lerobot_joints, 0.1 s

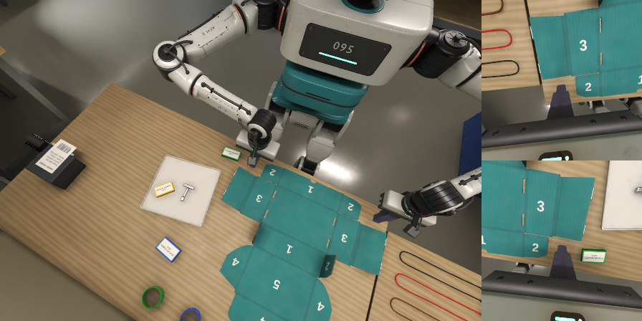R joints 79 38 -97 118 75 -82 85, 363 -127 48, 0 -1 -100, -6 -100 1, 0. L joints 82 69 -100 114 80 -76 42, 392 332 48, 0 1 -100, -6 -100 -1, 0. Torso joints 363. Base. Camera 708 -65 809, -40 -13 -91, -37 93 3
{"right_j1.pos": 78.7, "right_j2.pos": 37.7, "right_j3.pos": -97.2, "right_j4.pos": 117.9, "right_j5.pos": 75.2, "right_j6.pos": -82.4, "right_j7.pos": 85.2, "right_grip.pos": 0, "left_j1.pos": 82.1, "left_j2.pos": 69.3, "left_j3.pos": -100.1, "left_j4.pos": 113.6, "left_j5.pos": 79.8, "left_j6.pos": -75.5, "left_j7.pos": 42.4, "left_grip.pos": 0, "t1.pos": 362.6, "forward.pos": 0.0, "left.pos": 0.0, "turn_left.pos": 0.0}

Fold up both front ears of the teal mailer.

{"right_j1.pos": 77.4, "right_j2.pos": 34.9, "right_j3.pos": -97.5, "right_j4.pos": 117.4, "right_j5.pos": 74.1, "right_j6.pos": -82.3, "right_j7.pos": 87.8, "right_grip.pos": 0, "left_j1.pos": 80.9, "left_j2.pos": 68.0, "left_j3.pos": -100.3, "left_j4.pos": 115.8, "left_j5.pos": 78.5, "left_j6.pos": -75.1, "left_j7.pos": 46.1, "left_grip.pos": 0, "t1.pos": 362.7, "forward.pos": 0.0, "left.pos": 0.0, "turn_left.pos": 0.0}
